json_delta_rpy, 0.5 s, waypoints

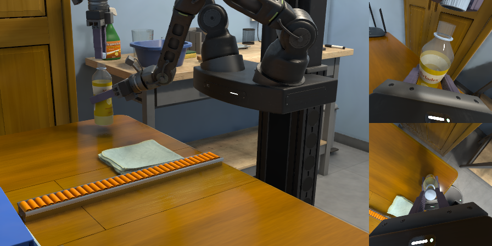R 490 -260 262, 0 0 -100, -69 -73 0, 31. L 501 -273 112, 57 -72 -39, -78 -62 0, 55. Camera 1151 1151 506, -55 -78 -30, -82 58 0

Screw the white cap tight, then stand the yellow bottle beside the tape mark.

{"right": {"position": {"x": -0.4, "y": -0.1, "z": -0.2}, "rotation": {"roll": 0.0, "pitch": 0.0, "yaw": 0.4}, "grip": 0.00}, "left": {"position": {"x": -1.3, "y": -1.1, "z": 0.9}, "rotation": {"roll": -0.1, "pitch": -0.1, "yaw": -0.1}, "grip": 0.45}}
